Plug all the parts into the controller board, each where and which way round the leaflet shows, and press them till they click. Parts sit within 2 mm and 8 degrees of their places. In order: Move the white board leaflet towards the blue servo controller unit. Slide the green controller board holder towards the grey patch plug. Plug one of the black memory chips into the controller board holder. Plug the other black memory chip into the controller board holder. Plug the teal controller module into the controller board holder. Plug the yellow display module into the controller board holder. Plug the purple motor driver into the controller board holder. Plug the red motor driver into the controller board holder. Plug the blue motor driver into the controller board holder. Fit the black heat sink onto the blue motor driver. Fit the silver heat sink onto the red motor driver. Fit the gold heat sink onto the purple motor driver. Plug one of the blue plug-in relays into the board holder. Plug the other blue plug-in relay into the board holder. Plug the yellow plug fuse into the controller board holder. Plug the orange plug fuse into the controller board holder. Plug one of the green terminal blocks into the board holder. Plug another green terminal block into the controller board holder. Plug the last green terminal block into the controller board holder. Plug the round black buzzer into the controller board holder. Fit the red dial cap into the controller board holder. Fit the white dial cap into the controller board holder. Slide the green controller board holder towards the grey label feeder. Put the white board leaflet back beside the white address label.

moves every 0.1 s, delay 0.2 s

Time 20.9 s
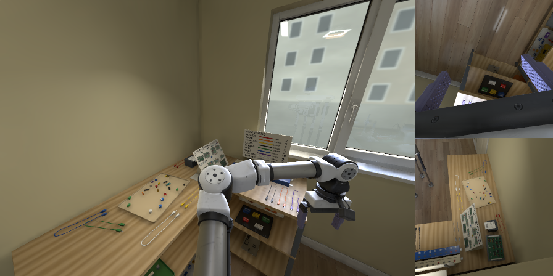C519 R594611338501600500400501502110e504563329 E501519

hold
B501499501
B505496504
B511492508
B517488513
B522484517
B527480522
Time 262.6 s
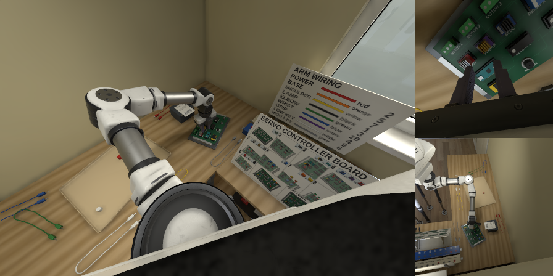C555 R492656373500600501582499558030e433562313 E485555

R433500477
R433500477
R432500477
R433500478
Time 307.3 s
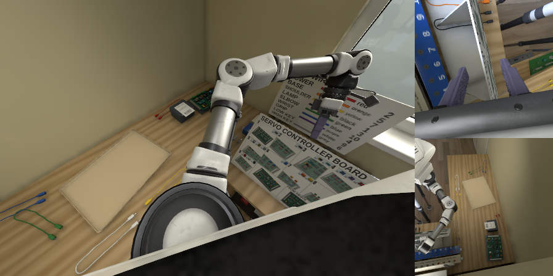C555 R594600321485584448439451438050e515554333 E485555

R497517489
R498518489
R497518490
R498514493
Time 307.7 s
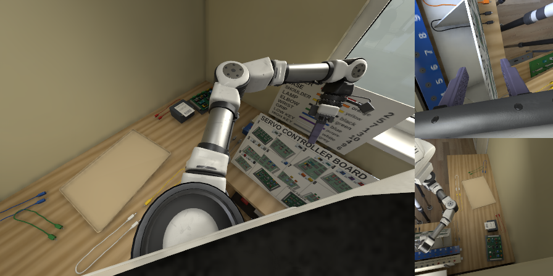C555 R593606318485584448439451438050e513558334 E485555

hold
R500501499
hold
R500500499500500500460
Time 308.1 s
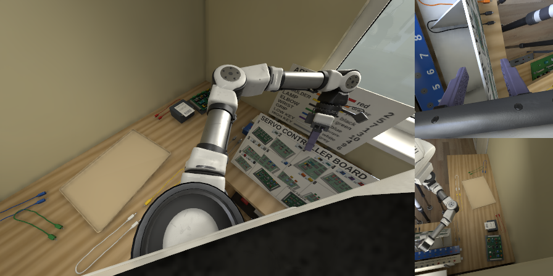C555 R593611315485584448439451438050e512559334 E485555

R500500500500500500460
R500500500500500500460
hold
R500500500500500500464
hold
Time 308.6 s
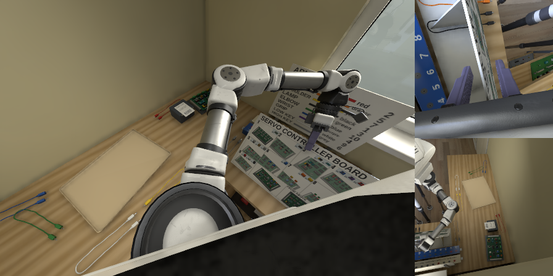C555 R593611315485584448439451438022e512559334 E485555

hold
hold
hold
hold
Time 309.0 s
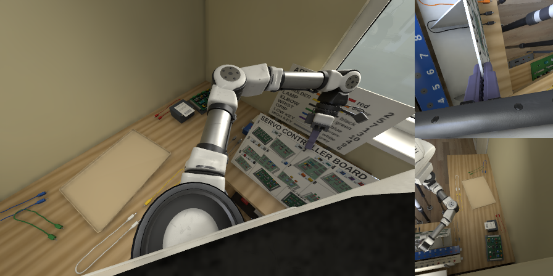C555 R593611315485584448439451438003e512559334 E485555

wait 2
R500496500
R500492500
R500485500e501490498
R500480500500500500500e500487497
R500475500
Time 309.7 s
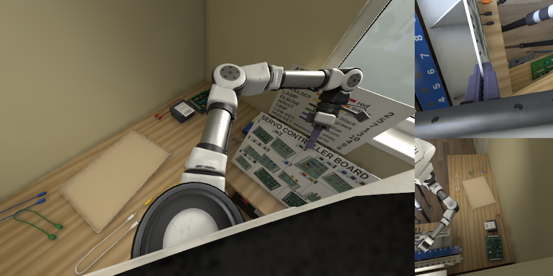C555 R593608315485584448438451438003e512557334 E485555

R500474500
R500474500
R500477500
R500482500
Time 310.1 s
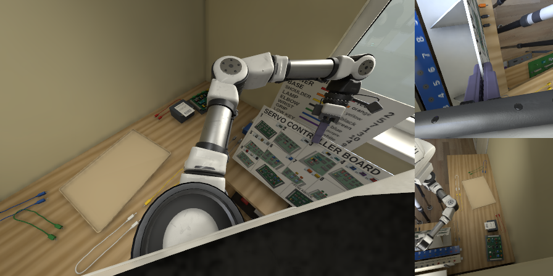C555 R593599315485585449438452438003e512553333 E485555

R500488500
R500494500
hold
R500499500499500501500
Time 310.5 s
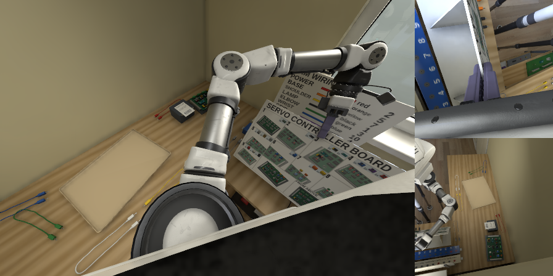C555 R593593315485585449438452438003e512550332 E485555

hold
hold
R498500502500499500500
R495499503500498500500
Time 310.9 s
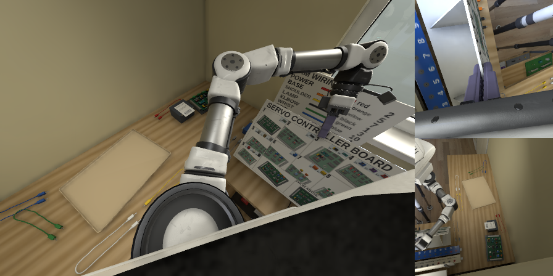C555 R593593315485584448438451438003e512550332 E485555

R490498507500495501500
R486498510499493501500
R480499514499491500500
R475499517499489500500
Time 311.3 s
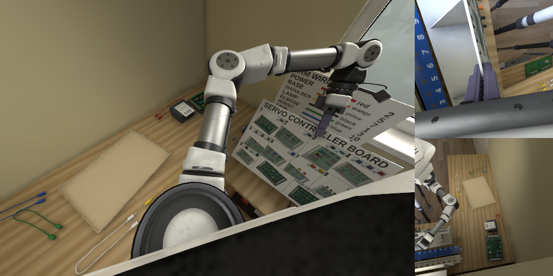C555 R590593317487584448442451435003e509550332 E485555

R469499521500486501500
R464499525500483501500e454494499
R459499529500481501500e446493495
R456499532500479501500e446496493
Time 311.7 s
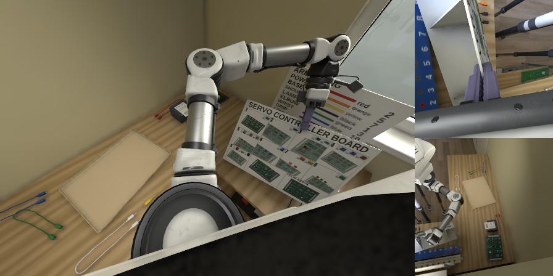C555 R577593326499584446456451425003e491549334 E485555

R454499533499478501500e446496489
R453499534499478500500
R453499534500478500500
R454499534500479501500
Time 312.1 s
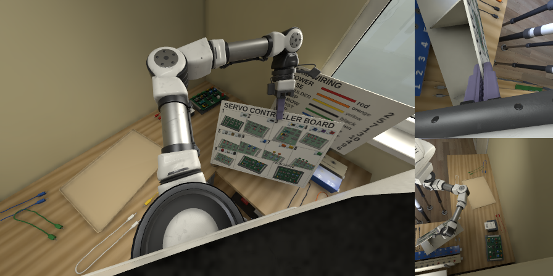C555 R559593339515584448481451415003e469547330 E485555

R454499534499479501500
R453499535499478501500
R453499535500477500500
R453500535500478500500
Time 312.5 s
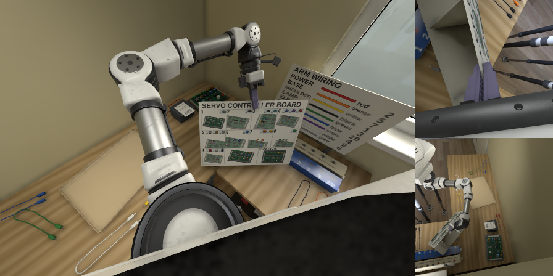C555 R542593352528584454505451413003e456547325 E485555

R452500535500478500500e473499481
R453500535499478501500e478499483
R454499534500479501500e482498485
R457499532500480500500e485500488
